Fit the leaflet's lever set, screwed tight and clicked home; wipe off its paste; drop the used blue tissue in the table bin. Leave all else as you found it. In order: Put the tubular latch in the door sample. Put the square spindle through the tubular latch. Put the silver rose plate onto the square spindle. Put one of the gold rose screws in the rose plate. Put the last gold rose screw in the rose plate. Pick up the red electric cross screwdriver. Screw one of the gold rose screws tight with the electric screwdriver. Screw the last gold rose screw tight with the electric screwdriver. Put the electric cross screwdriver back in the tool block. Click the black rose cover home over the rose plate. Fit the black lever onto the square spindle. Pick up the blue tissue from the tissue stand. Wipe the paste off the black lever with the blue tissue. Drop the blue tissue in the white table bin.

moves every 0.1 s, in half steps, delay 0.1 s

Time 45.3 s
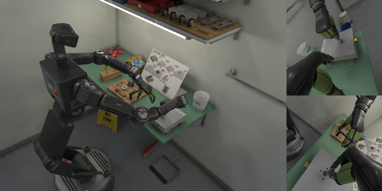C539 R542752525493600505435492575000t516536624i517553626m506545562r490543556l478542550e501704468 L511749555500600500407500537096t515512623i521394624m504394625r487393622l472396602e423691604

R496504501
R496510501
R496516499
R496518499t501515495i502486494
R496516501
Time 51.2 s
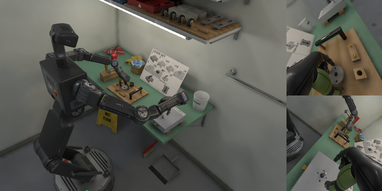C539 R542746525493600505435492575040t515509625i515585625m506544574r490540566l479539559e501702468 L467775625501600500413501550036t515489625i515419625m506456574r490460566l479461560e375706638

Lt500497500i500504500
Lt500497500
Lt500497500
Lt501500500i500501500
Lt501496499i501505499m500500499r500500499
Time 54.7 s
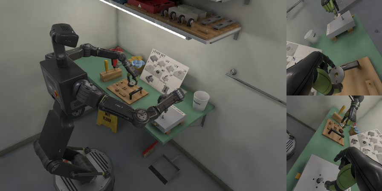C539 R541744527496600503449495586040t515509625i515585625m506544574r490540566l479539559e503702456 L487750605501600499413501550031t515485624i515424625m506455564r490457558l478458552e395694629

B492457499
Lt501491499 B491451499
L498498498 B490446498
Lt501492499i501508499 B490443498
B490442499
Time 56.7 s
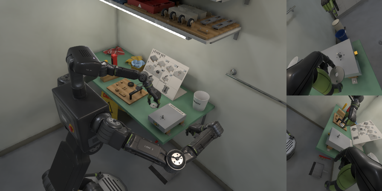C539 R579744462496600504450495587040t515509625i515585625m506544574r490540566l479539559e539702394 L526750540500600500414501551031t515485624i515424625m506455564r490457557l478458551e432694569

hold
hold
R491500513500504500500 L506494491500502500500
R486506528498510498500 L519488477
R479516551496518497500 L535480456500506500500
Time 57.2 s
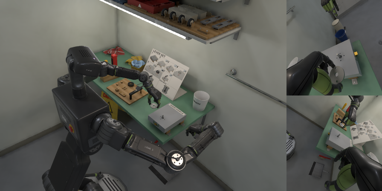C539 R578745464496600504452495588040t515509625i515585625m506544574r490540566l479539559e539703394 L527749539500600500414500552031t515485624i515424625m506455564r490457557l478458551e435693567

R473522572496524497500 L548476442500508500500
R467524581497526495500 L556482436498508500500
R468522579497526495500 L552492443
R475516560498520498500 L532508464500502500500
R482508539498512498500 L511518486e516504481
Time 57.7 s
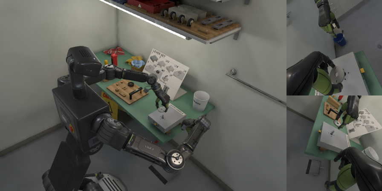C539 R571751482499600500472499596040t515509625i515585625m506544574r490540566l479539559e539707400 L541746524500600499417500556031t515485624i515424625m506455564r490457557l478458551e449693556

R488502518500506498500 L498514500500500498500
hold
hold
hold
hold
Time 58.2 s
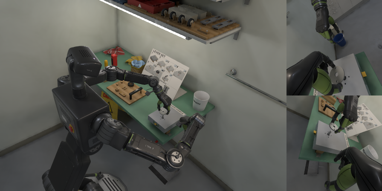C539 R570752486500600500476500597040t515509625i515585625m506544574r490540566l479539559e539708400 L542749524500600499417501556031t515485624i515424625m506455564r490457557l478458551e450694556

hold
L498506502
L498514502498500500500
L498518502
L499520504498502498500
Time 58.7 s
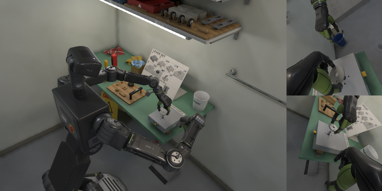C539 R570752486500600500476500597040t515509625i515585625m506544574r490540566l479539559e539708400 L542751524500600498417501556031t515485624i515424625m506455564r490457557l478458551e450696555

L499518504
L498514502
L496512499
L496510499
L498514500
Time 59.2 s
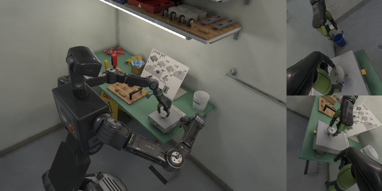C539 R570752486500600500476500597040t515509625i515585625m506544574r490540566l479539559e539708400 L542756524501600498418502557031t515485624i515424625m506455564r490457557l478458551e450699554

L498518500
L496520499
L496516499
R498496502 L498508500
hold
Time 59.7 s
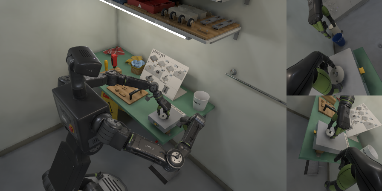C539 R570752486500600500476500597040t515509625i515585625m506544574r490540566l479539559e539708400 L542761524501600498418502557031t515485624i515424625m506455564r490457557l478458551e450701553

hold
hold
L496500501
L494502501
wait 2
Li501510499m500500499
hold
L496502499498500500500t500494500i501507499
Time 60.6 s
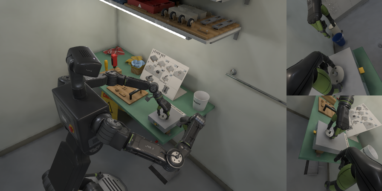C539 R570752486500600500476500597040t515509625i515585625m506544574r490540566l479539559e539708401 L542761524501600498418502557030t515485624i515424625m506455564r490457557l478458551e450701553

Lt500498500i500502500
Lt500501500i500499500m500500501
L496502501t500503500i500497500
Lt500505500i500495500
Lt500513500i500487500m500501504r500500503l500501501
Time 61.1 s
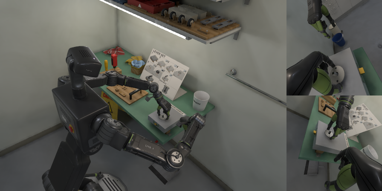C539 R570752486500600500476500597040t515509625i515585625m506544574r490540566l479539559e539708401 L542761524501600497418502557033t515486624i515421626m506455564r490457557l478458551e450702553

Lt500515500i500490500m500501507r500500504l501503503
Lt501514500m500501507r500501503l501502505
Lt501509500m500500505r500503504l500501503
Lm500500503r500502505l500500502
Lt500501500l500500502
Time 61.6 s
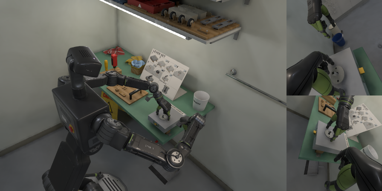C539 R570752486500600500476500597040t515509625i515585625m506544574r490540566l479539559e539708401 L542761524501600497418502557054t515502624i515410626m506456573r490460562l478461556e450702553

Lt500499500m500500501r500500502
Lt500498500r500500501l500500502
Lt500496500r500500501l501500502
Lt500494500
Lt500496501i500501500
Lt500491501i500507500m500500499r500500499l500500499
Lt500487501i501511500m500500497r500500497l500500497
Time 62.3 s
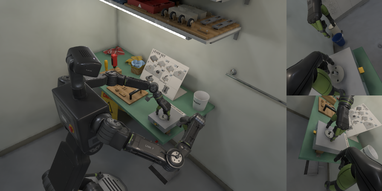C539 R570752486500600500476500597040t515509625i515585625m506544574r490540566l479539559e539708401 L542761524500600497418502557052t515501624i515411626m506456574r490460566l479461559e450702553

Lt500486501i501511500
Lt500487500i500505500m500500497r500500497l501499497
Lt500501500i499490500m500500503r500500502l500500502
Lt500504499r500500502l500500504
Lt500506499r500500502
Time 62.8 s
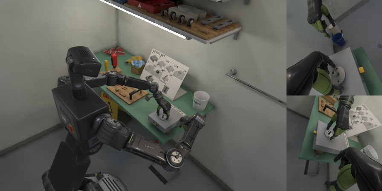C539 R570752486500600500476500597040t515509625i515585625m506544574r490540566l479539559e539708401 L542761524500600498418502557041t515492625i515415626m506457573r490460564l479461557e450701553

Lt500505499r500500501
Lt500505500
hold
hold
hold
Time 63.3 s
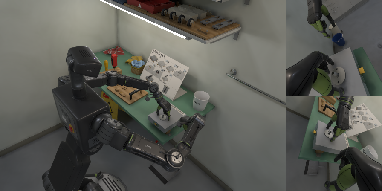C539 R570752486500600500476500597040t515509625i515585625m506544574r490540566l479539559e539708401 L542761524501600497418502557049t515497624i515411626m506456574r490460566l479461560e450702553

Lt500501500
L496500501
L496492501t501500500
L496482501t500499500
L496466499
L496458497
L496462499t500499500
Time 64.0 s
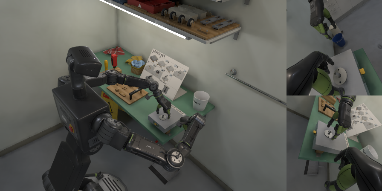C539 R570752486500600500476500597040t515509625i515585625m506544574r490540566l479539559e539708401 L542756524501600497418502557048t515497624i515411626m506456574r490460566l479461560e450699554

R496498499 L496474499e504484501
L498486500e504486499
Le505494497
L496498499
hold
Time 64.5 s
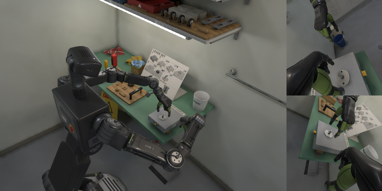C539 R570752486500600500476500597040t515509625i515585625m506544574r490540566l479539559e539708400 L542753524501600497418502557048t515496624i515411626m506456574r490460566l479461560e450696555

hold
Lt500501500i501498500
Lt500506501i501492500
Lt500510500i500487499
Lt500512499i500488498
Lt500509498i500493498
Lt500506498
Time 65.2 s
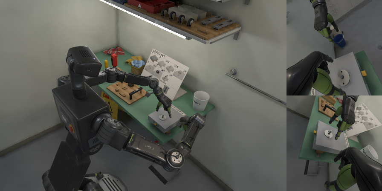C539 R570752486500600500476500597040t515509625i515585625m506544574r490540566l479539559e539708400 L542753524501600497418502557067t515508624i515397625m506456574r490460566l479461560e450696555

Lt500503499
hold
hold
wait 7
L485492511500494500500t500487502i500507501
L472488527500486500500t500483500i500512500
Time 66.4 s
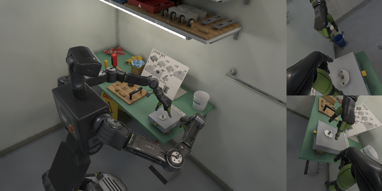C539 R570752486500600500476500597040t515509625i515585625m506544574r490540566l479539559e539708400 L542753524501600497418502557070t515512623i515398625m506456574r490460566l479461560e449696556

L451480549502476498500t500485497i500509500
L436476565502470498500t500489491i500504497
L423476576500466500500t501488484i500508487
L421480578500466500500t501489486i501511482
L421484578500468500500t501489491i501510485e411478545
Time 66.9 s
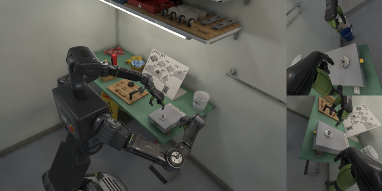C539 R570752486500600500476500597040t515509625i515585625m506544574r490540566l479539559e539708400 L527748540502600498406503534035t516487612i515417618m506456574r490460566l479461560e428691571

L419490577500468500500t500490497i501509494
L419494579500470500500t501488499i501510499
L419498579500472500500i502512500
L419500577500472500500i501505500
L419504577500472500500t500498500i500505500e420490510
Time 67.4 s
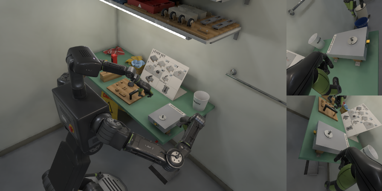C539 R570752486500600500476500597040t515509625i515585625m506544574r490540566l479539559e539708400 L506746561503600499400503507011t517471606i518434608m506456574r490460566l479461560e403689579

L419508577500472502500t500503500i500502499l500500499
L419512577500472500500t500497498i502511496m500500498r500499498l500500498
L421518578500472500500t500499500i500501500m499500500r500500501l500501500
L423522578500472500500t501493498i501507498m500500499r500500499l501500499
L425528577502472500500t500500501i499496502m500500501r500500501l500500501
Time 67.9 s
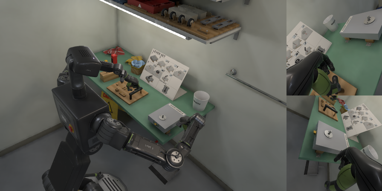C539 R570752486500600500476500597040t515509625i515585625m506544574r490540566l479539559e539708401 L484749582503600500402503480005t517468605i518440606m506456574r490460565l478461559e382688578

L428534573502470500500
L437546567500470500500l500500501
L450558555500474500500
L470562535502482500500
L487560514e510516500
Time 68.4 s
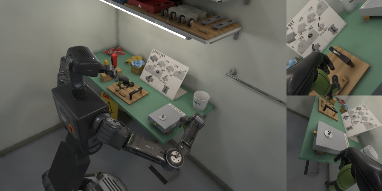C539 R570752486500600500476500597040t515509625i515585625m506544574r490540566l479539559e539708401 L468762600503600501410503456006t517468606i518437608m506456574r490460566l479461560e373692576

L496550501e514516501
L498538498e512514500
L498520498e510506502
L498504498e506502501
hold
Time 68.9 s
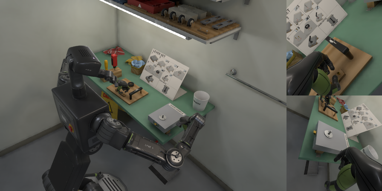C539 R570752486500600500476500597040t515509625i515585625m506544574r490540566l479539559e539708401 L467773601503600501411503455006t517468606i518437608m506456574r490460566l479461560e375694576

hold
hold
L500498498
L502498498
L503498496
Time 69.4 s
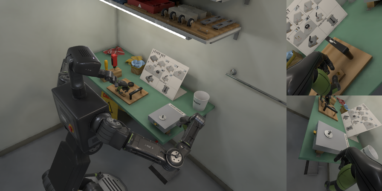C539 R570752486500600500476500597040t515509625i515585625m506544574r490540566l479539559e539708401 L467773600503600502411503455006t517468606i518437608m506456574r490460566l479461560e375694576

hold
hold
hold
L503504495
L506512493500502500500
L505514495
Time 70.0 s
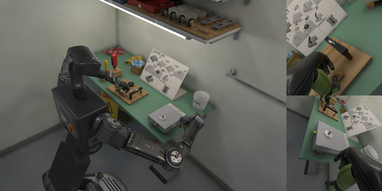C539 R570752486500600500476500597040t515509625i515585625m506544574r490540566l479539559e539708401 L468774600503600501410503456006t517468606i518437608m506456574r490460566l479461560e377695576

L500510498
L498504498
L498500498
hold
hold
hold
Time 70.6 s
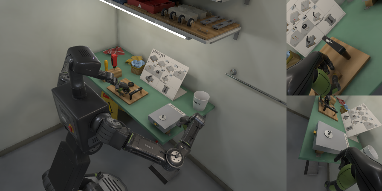C539 R570752486500600500476500597040t515509625i515585625m506544574r490540566l479539559e539708401 L469776599503600501410503456006t517468606i518437608m506456574r490460566l479461560e377696576

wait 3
Lt500495500i500505500
hold
Li501505500
Li501505500
L498498500t500504500i501505500
Lt500504500i500505500
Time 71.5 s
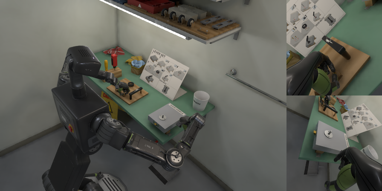C539 R570752486500600500476500597040t515509625i515585625m506544574r490540566l479539559e539708401 L469776599503600501410503456000t517465606i519445608m506456574r490460566l479461560e377696576

Lt500500499i500501499
Lt500496499i500502498m500500497r500500498l500500498
Lr500500497l501500497
Lm500500497r500500497
Lm500500497r500500497l501500498
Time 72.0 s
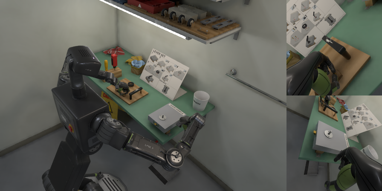C539 R570752486500600500476500597040t515509625i515585625m506544574r490540566l479539559e539708401 L469776599503600501410503456000t517465606i519446608m506456571r490460563l479461557e377696576

Lm500500497r500499498l500499498
hold
L498496498
L498492498
L498488500r500500499l500500499
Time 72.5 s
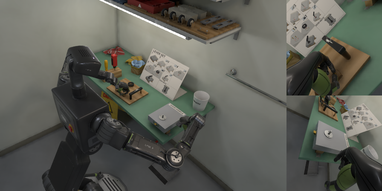C539 R570752486500600500476500597040t515509625i515585625m506544574r490540566l479539559e539708401 L469775599503600501410503456000t517465606i519446608m506456568r490459561l479460555e377696576

L498488500m500500499
L498490498
L500494498
hold
hold
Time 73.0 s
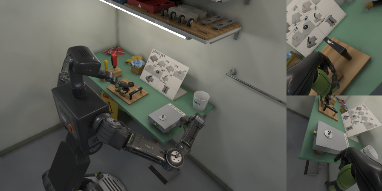C539 R570752486500600500476500597040t515509625i515585625m506544574r490540566l479539559e539708401 L469774599503600501410503456000t517465606i519446608m506456567r490459560l479460554e377695576

hold
L498484498
L498468498
L499444496r499499499
L504424491
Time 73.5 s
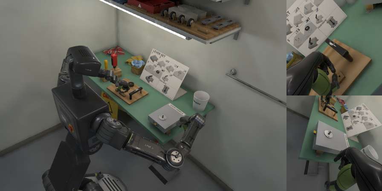C539 R570752486500600500476500597040t515509625i515585625m506544574r490540566l479539559e539708401 L469768599503600502410503456000t517465606i519446608m506456567r490459560l478460554e375693576

L524420474500498500500m500500499
L544430454500496500500
L560446437500496500500t501496499i501503499l500500499e547490512
L566458428
L569466422500498500500
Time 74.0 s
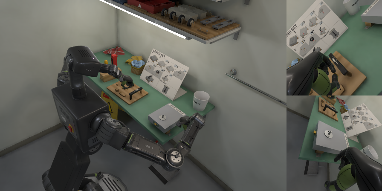C539 R570752486500600500476500597040t515509625i515585625m506544574r490540566l479539559e539708401 L481751587503600502412504453000t518465607i519446608m506456567r490458559l478460554e382689578

L569470422500496500500
L569476420
L569480420e590500498
L569482420500498500500
L569484420
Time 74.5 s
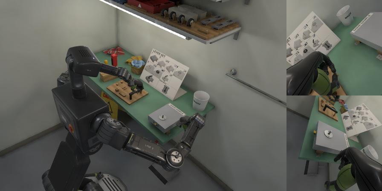C539 R570752486500600500476500597040t515509625i515585625m506544574r490540566l479539559e539708401 L500745566503600502413504451000t518465607i519446608m506456567r490458559l478460554e404690578

L569488420500498500500
L569492420
L569496420502498500500e597502465
L571498423e597502456
L571502423500498498500e594502450
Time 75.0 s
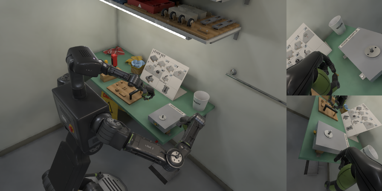C539 R570752486500600500476500597040t515509625i515585625m506544574r490540566l479539559e539708401 L520744545503600502414503450000t518465607i519446608m506456567r490458559l478460554e430691570

L571508423
L570514425500498500500
L570518428500498500500
L565526434500498498500
L557532442500498498500
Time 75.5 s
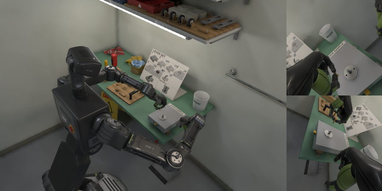C539 R570752486500600500476500597040t515509625i515585625m506544574r490540566l479539559e539708400 L540749525502600502415503448000t518465607i519446608m506456567r490458559l478460554e452695553

L536536464e537516450
L513536486
L500532500
L496526501
L496514501
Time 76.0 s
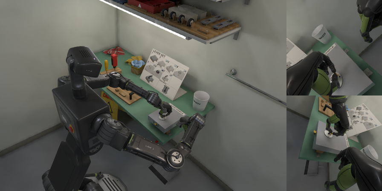C539 R570752486500600500476500597040t515509625i515585625m506544574r490540566l479539559e539708401 L545758520503600502415503448000t518465607i519446608m506456567r490458559l478460554e457700546

hold
L498498500
hold
hold
L498498502504500503500
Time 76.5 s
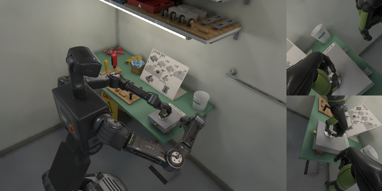C539 R570752486500600500476500597040t515509625i515585625m506544574r490540566l479539559e539708401 L545759520503600502415503448000t518465607i519446608m506456567r490458559l478460554e456700546

L498500502505500505500
hold
L496498499502498500500
hold
hold
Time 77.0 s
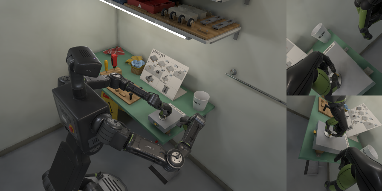C539 R570752486500600500476500597040t515509625i515585625m506544574r490540566l479539559e539708401 L545759520500600505415503447000t518465607i519446608m506456567r490458559l478460554e458700544

L498498502
hold
hold
L496500501
L496502501
L496504501
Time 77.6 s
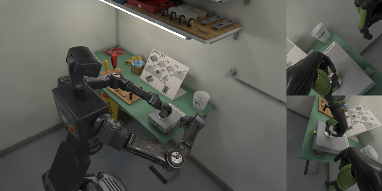C539 R570752486500600500476500597040t515509625i515585625m506544574r490540566l479539559e539708401 L545760521500600505415503447000t518465607i519446608m506456567r490458559l478460554e457700544

L498504500
L498500500
hold
hold
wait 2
L493498503
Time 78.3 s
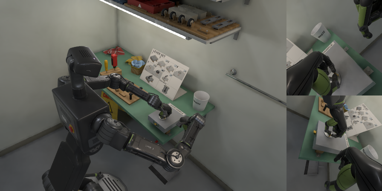C539 R570752486500600500476500597040t515509625i515585625m506544574r490540566l479539559e539708401 L545761521500600505415503447000t518465607i519446608m506456567r490458559l478460554e458700544

hold
L496498501
hold
hold
L498496500
